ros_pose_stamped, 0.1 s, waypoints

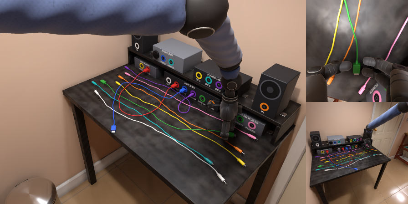R 351 -1070 9, -3 -11 -99, 87 -50 3, 26, tips 0 -25 158, 15 24 160, -15 24 160. Base. Camera -411 -650 775, 80 -10 -60, -12 -99 1
pose: {position: {x: 0.3514, y: -1.0701, z: 0.0093}, orientation: {x: 0.864, y: 0.501, z: -0.041, w: 0.039}}
gripper: {position: 0.0260}
thumb: {thumb_x: 0.0000, thumb_y: -0.0247, thumb_z: 0.1582}
index: {index_x: 0.0152, index_y: 0.0240, index_z: 0.1600}
middle: {middle_x: -0.0152, middle_y: 0.0236, middle_z: 0.1598}
base: {forward: 0.0000, left: 0.0000, turn_left: 0.000}

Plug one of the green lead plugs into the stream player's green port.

pose: {position: {x: 0.3509, y: -1.0701, z: 0.0064}, orientation: {x: 0.865, y: 0.499, z: -0.041, w: 0.037}}
thumb: {thumb_x: 0.0000, thumb_y: -0.0246, thumb_z: 0.1582}
index: {index_x: 0.0152, index_y: 0.0244, index_z: 0.1602}
middle: {middle_x: -0.0152, middle_y: 0.0237, middle_z: 0.1599}
base: {forward: -0.0001, left: -0.0001, turn_left: -0.001}
